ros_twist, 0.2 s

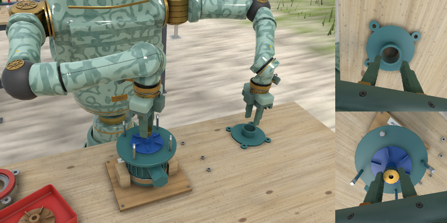R 458 -4 192, 0 -1 -100, -73 68 0, 29. L 400 416 80, 1 0 -100, 100 -1 1, 39. Base. Camera 1072 -221 720, -74 34 -58, 39 92 4

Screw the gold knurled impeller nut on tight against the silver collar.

right_twist: {linear: {x: 0.000, y: 0.000, z: 0.000}, angular: {x: -0.01, y: -0.02, z: -0.80}}
right_gripper: {position: 0.019}
left_twist: {linear: {x: 0.000, y: 0.000, z: 0.000}, angular: {x: 0.00, y: 0.00, z: 0.00}}
left_gripper: {position: 0.039}
cmd_vel: {linear: {x: 0.000, y: 0.000}, angular: {z: 0.00}}
